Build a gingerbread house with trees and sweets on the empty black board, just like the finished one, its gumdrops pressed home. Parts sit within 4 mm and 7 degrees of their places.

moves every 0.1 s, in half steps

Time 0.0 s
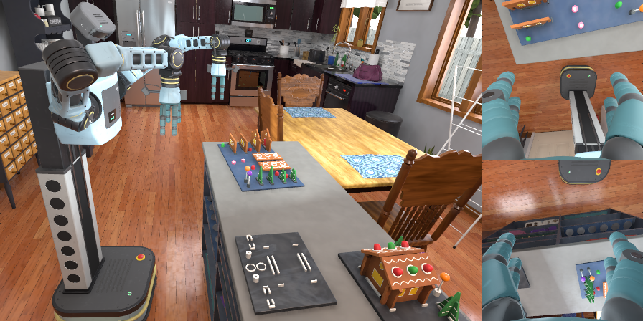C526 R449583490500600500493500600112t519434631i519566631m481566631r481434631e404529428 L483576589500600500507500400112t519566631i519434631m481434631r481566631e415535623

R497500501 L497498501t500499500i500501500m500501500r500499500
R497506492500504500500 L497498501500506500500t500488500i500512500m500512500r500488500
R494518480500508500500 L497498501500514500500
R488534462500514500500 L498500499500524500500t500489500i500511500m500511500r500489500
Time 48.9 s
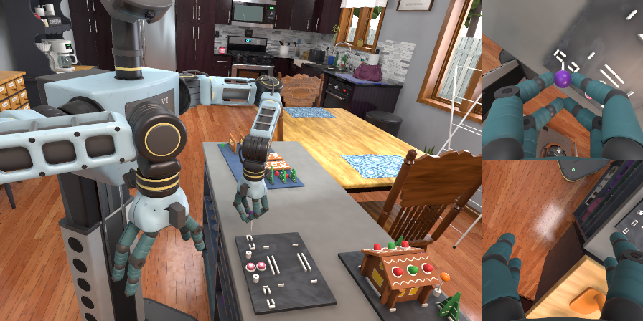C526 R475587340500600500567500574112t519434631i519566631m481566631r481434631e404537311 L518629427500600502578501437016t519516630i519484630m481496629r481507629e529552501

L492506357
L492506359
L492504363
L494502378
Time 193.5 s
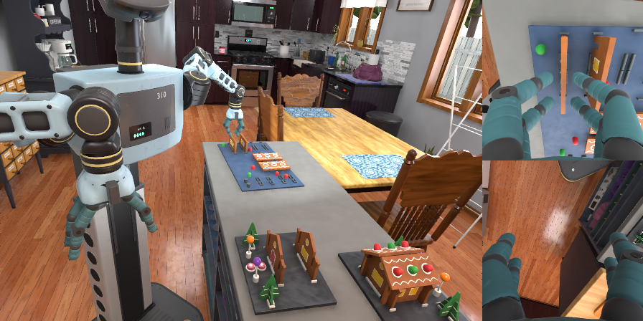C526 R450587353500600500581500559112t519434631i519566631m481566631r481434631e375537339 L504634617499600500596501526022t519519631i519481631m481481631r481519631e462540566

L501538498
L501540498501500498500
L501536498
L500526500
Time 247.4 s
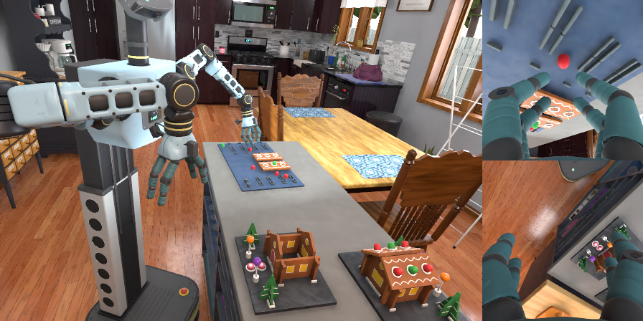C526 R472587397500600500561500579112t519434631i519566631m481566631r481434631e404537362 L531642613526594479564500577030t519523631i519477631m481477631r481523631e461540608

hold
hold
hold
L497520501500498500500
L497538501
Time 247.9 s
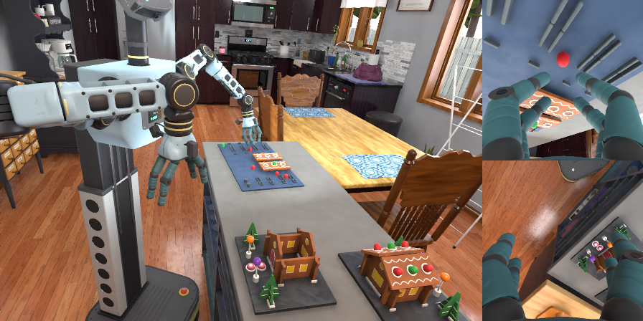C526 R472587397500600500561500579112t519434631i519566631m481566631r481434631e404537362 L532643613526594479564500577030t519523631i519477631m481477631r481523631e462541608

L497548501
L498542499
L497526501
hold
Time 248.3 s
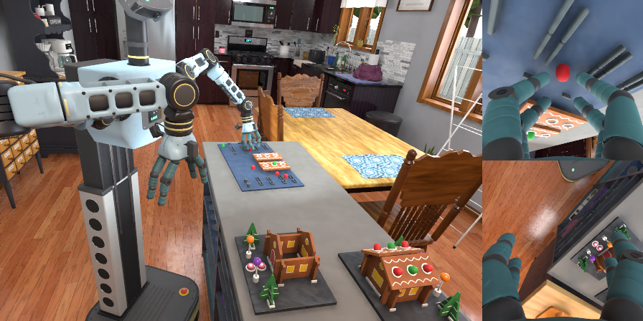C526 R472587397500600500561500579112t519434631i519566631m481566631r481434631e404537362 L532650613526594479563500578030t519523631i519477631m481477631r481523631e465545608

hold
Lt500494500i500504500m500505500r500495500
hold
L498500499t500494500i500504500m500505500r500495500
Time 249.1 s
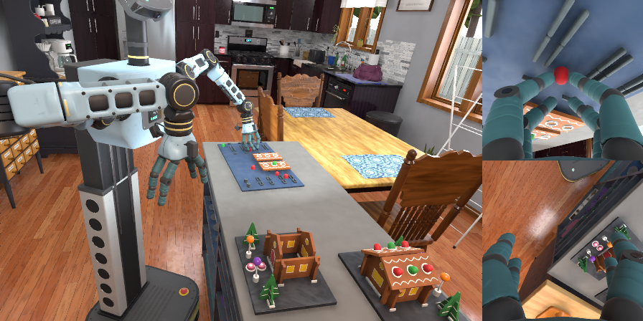C526 R472587397500600500561500579112t519434631i519566631m481566631r481434631e404537362 L531651613526594479563500578015t519513632i519483631m481485631r481514631e465545608

Lm500505500r500495500
Lt500500499m500506500r500495500
Li500501500m500506500r500495500
Lm500506500r500495500
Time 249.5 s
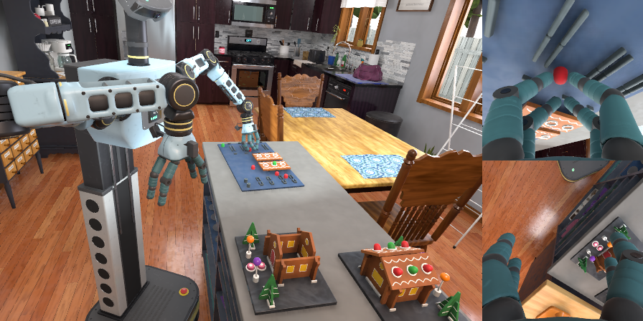C526 R472587397500600500561500579112t519434631i519566631m481566631r481434631e404537362 L531651613526594479563500578016t519513631i519481631m481492631r481509631e465545608

Lt500499500i500501500m500502500r500497500
Lt500495498i500507498m500506497r500495497
Lt500491496i500513495m500511493r500489494
Lt500489495i500517493m500515491r500485491
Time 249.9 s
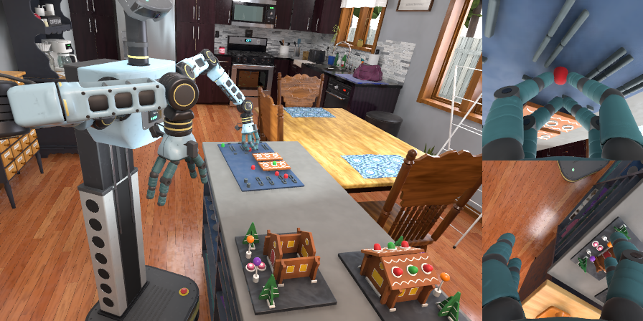C526 R472587397500600500561500579112t519434631i519566631m481566631r481434631e404537362 L531651613526594479563500578013t519512630i519483631m481495631r481507631e465545608

Lr500486493
hold
Lm500514493
hold
hold
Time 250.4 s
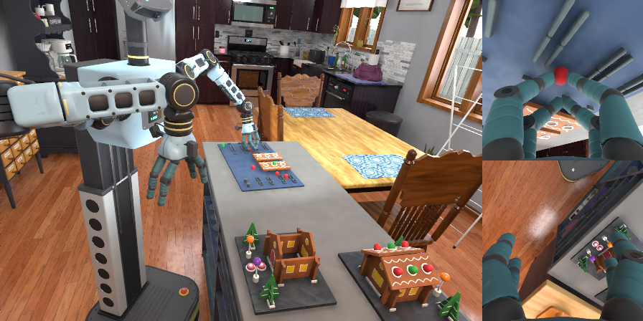C526 R472587397500600500561500579112t519434631i519566631m481566631r481434631e404537362 L531651613526594479563500578012t519511630i519483630m481495630r481506630e465545608

L498482499
L500466496
L511448481500506500500
L526442459500514500500
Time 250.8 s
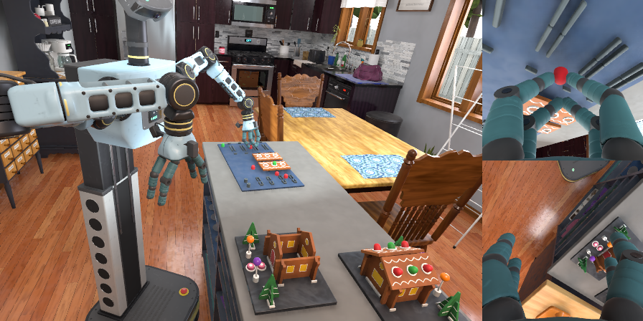C526 R472587397500600500561500579112t519434631i519566631m481566631r481434631e404537362 L533645611526594479564500577012t519511630i519483630m481495630r481506630e463543608

L549454432498526499500
L568470409498534499500
L580484397500540500500
L585490391500542500500
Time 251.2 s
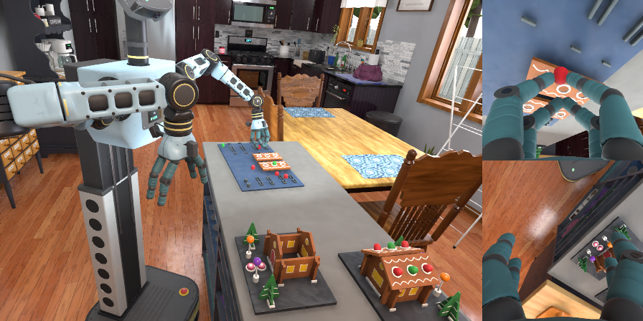C526 R472587397500600500561500579112t519434631i519566631m481566631r481434631e404537362 L544641597521594474578500563012t519511630i519483630m481495630r481506630e467545607

L584492388500542500500
L584492388499540497500
L584490388499540497500
L583492390499540497500e576582450
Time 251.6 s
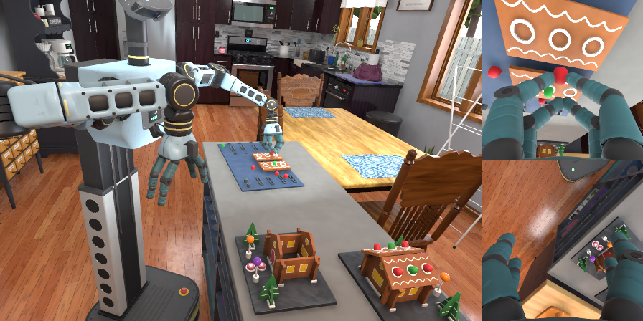C526 R472587397500600500561500579112t519434631i519566631m481566631r481434631e404537362 L558640579514594469590500543012t519511630i519483630m481495630r481506630e477559604

L574496401501536498500
L560502417501530498500
L538512442501520498500
L521518468501512498500
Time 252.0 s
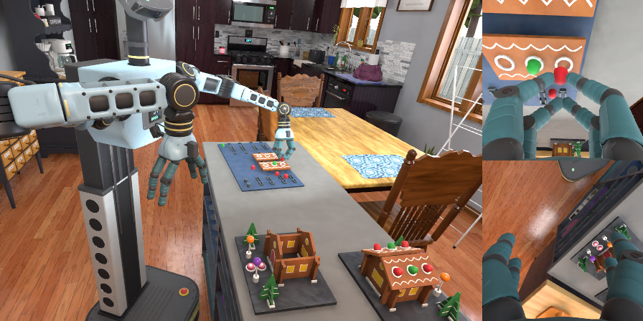C526 R472587397500600500561500579112t519434631i519566631m481566631r481434631e404537362 L567641566509594467596500528012t519511630i519483630m481495630r481506630e488569595

L508516486
hold
hold
hold
hold
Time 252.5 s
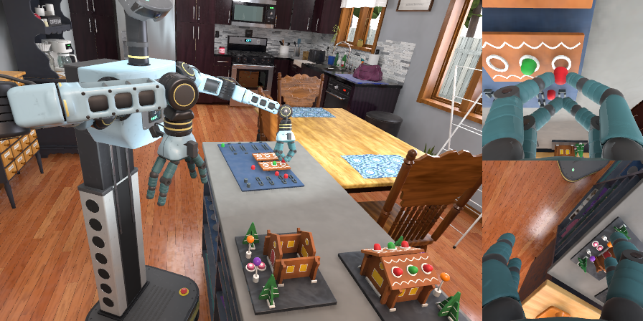C526 R472587397500600500561500579112t519434631i519566631m481566631r481434631e404537362 L568643565509594467597500526012t519511630i519483630m481495630r481506630e489571593

hold
L497500501499500502500
hold
L497502501500502504500
L499500502
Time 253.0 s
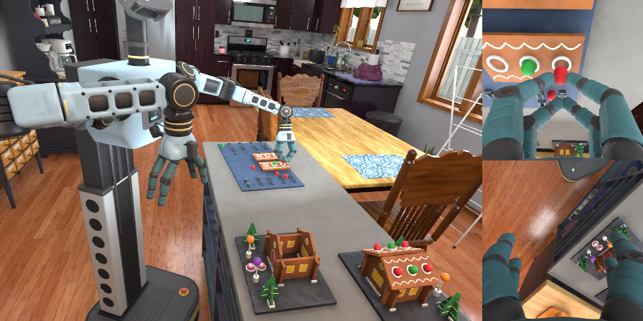C526 R472587397500600500561500579112t519434631i519566631m481566631r481434631e404537362 L568643565508594467597501526012t519511630i519483630m481495630r481506630e490571593

L499500502500502504500
L498502504
L497506501
L497510501
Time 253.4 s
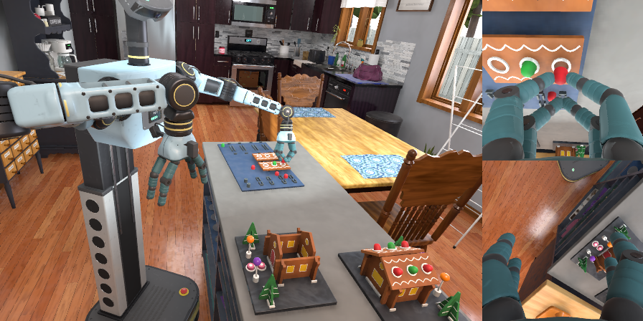C526 R472587397500600500561500579112t519434631i519566631m481566631r481434631e404537362 L568643566506594467597503525012t519511630i519483630m481495630r481506630e491572592

L497510501
L498510499
L498510499
L498508499
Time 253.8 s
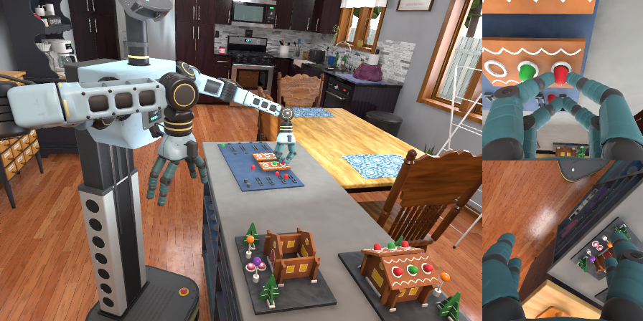C526 R472587397500600500561500579112t519434631i519566631m481566631r481434631e404537362 L568645566506594467597503525012t519511630i519483630m481495630r481506630e491573591

hold
L497502501
hold
L498498499
hold
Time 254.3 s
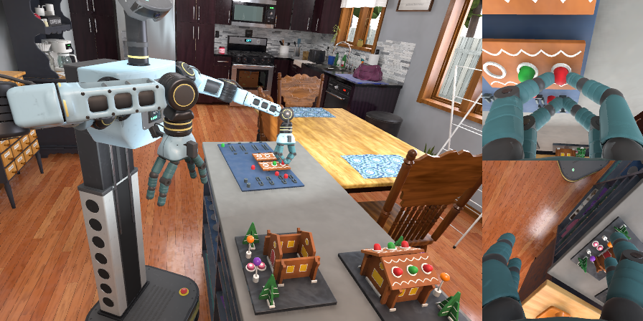C526 R472587397500600500561500579112t519434631i519566631m481566631r481434631e404537362 L568646566506594467597503525011t519511630i519484630m481495630r481506630e491573591

hold
L497500501
hold
hold
L498498499t500492497i500514495m500513494r500488494
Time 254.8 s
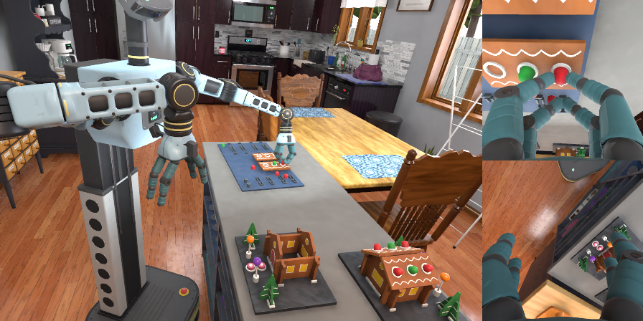C526 R472587397500600500561500579112t519434631i519566631m481566631r481434631e404537362 L568646566506594467597503525011t519511630i519484630m481495630r481506630e491573591

Lt500496499i500506498m500506498r500494498
Lt500501500i500499500m500499500r500501500
L497494501t500503500i500497500m500498500r500503500
L496476500t500504500i500496500m500496500r500504500
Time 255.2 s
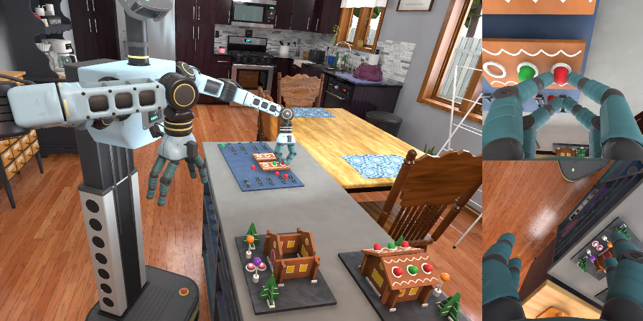C526 R472587397500600500561500579112t519434631i519566631m481566631r481434631e404537362 L568646566506594467597503525015t519513630i519482631m481493631r481508631e491573591

L492460499t500508500i500492500m500488500r500511500
L475462491t500506500i500495500m500488500r500511500
L460480487499498497500i500500501m500490500
L462500488i500503500r500505500
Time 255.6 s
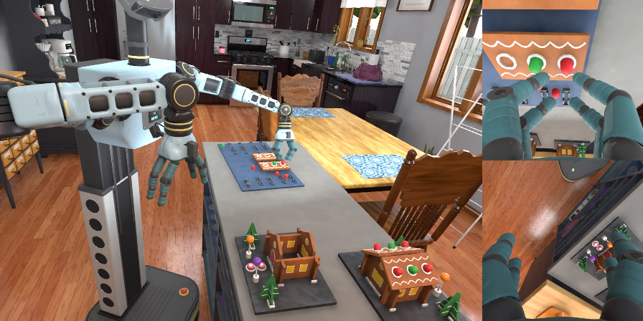C526 R472587397500600500561500579112t519434631i519566631m481566631r481434631e404537362 L565641565507594467597502526027t519520630i519476631m481482631r481518631e488569595

L473514493
L486518496t500500501i500502500
L494520499
L496524498t500501501
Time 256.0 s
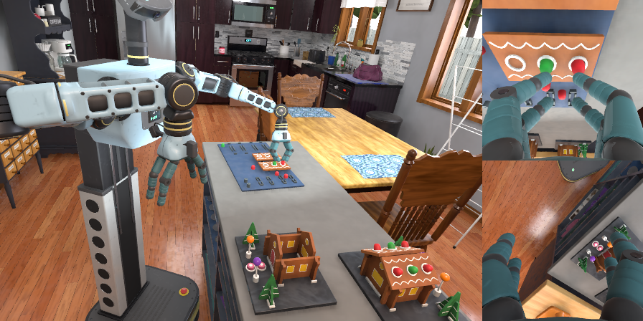C526 R472587397500600500561500579112t519434631i519566631m481566631r481434631e404537362 L562642564508594467596501526024t518519630i519479631m481480631r481520631e486569597

L498528499
hold
hold
hold
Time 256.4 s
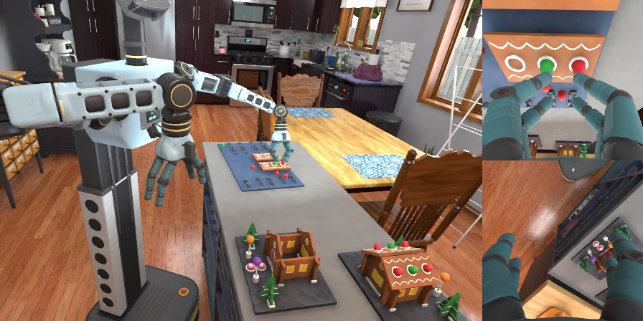C526 R471587396500600500561500579112t519434631i519566631m481566631r481434631e404537362 L562642564509594468596500527025t518520630i519479630m481480631r481520631e486569596

L497526501i500500501
hold
Lt501501502
Lt501501502
Li500500502
L497516501
L497496501t501502502
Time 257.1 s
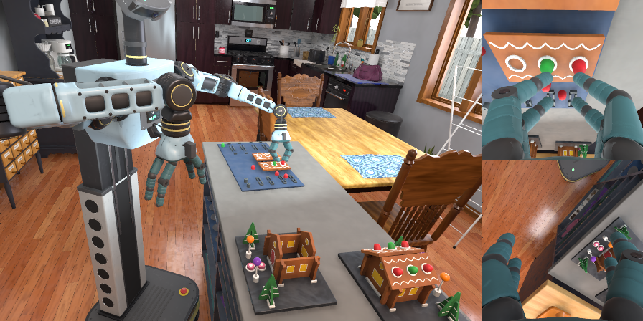C526 R471587396500600500561500579112t519434631i519566631m481566631r481434631e404537362 L562642564509594468596500526024t518521631i519480631m481480631r481520631e486569596

L496474500498504504500
L488450497499508502500i500499501
L476446496504518500500t500502499i500497499m500497500r500503500
L456466492510530498500
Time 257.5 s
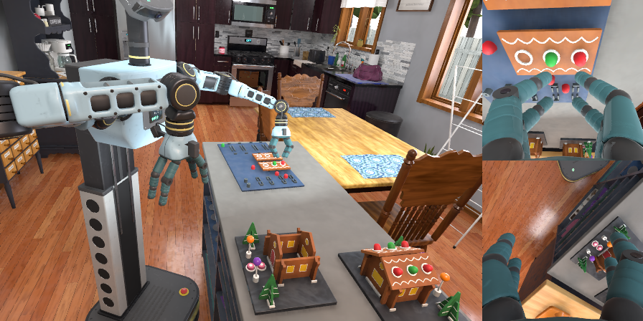C526 R472587397500600500561500579112t519434631i519566631m481566631r481434631e404537362 L560636564506595469598500520028t519523632i519479632m481479631r481522631e484566598

L446492489514540497500
L441510490515544496500
L441516490517546496500
L441518490517546496500
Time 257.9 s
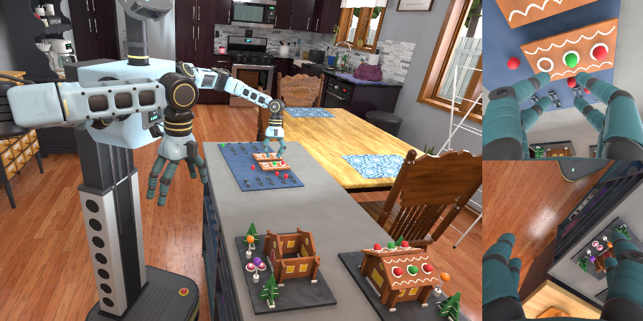C526 R472587397500600500561500579112t519434631i519566631m481566631r481434631e404537362 L551637562502597477600497496030t519524631i519477631m481477631r481523631e481563601

L439516491517546496500
L437516490517546496500
L439516489517546496500
L439516489517546496500
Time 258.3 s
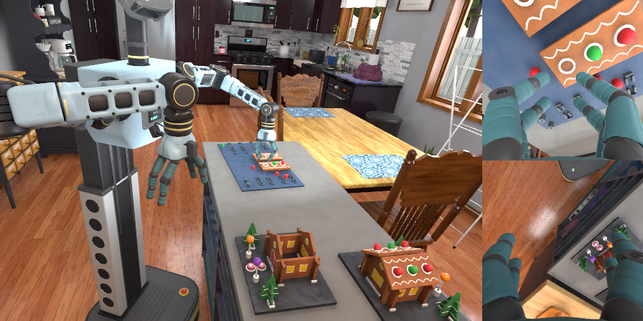C526 R472587397500600500561500579112t519434631i519566631m481566631r481434631e404537362 L541640560499599487595496470031t519524631i519477631m481477631r481523631e478560603

L439518489517544496500
L441516490515544496500
L443516491514542497500
L449514491513536499500
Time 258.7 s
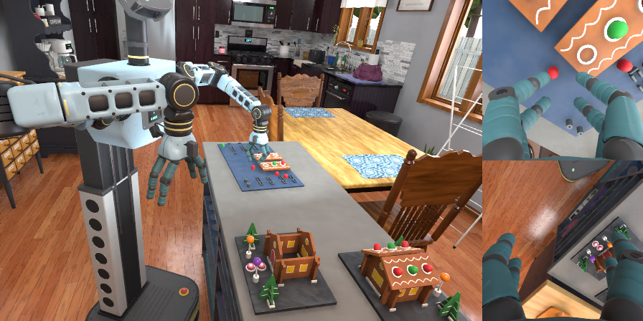C526 R472587397500600500561500579112t519434631i519566631m481566631r481434631e404537362 L532643559500600496585498447031t519524631i519477631m481477631r481523631e476558604

L459510493512530498500
L471506496507522499500
L482504496504514500500
hold
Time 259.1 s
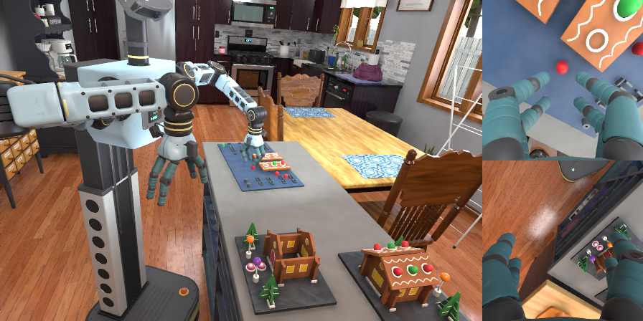C526 R472587397500600500561500579112t519434631i519566631m481566631r481434631e404537362 L527644558500600500578500437031t519524631i519477631m481477631r481523631e475557605

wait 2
L497500501
hold
L497502501
L497520501
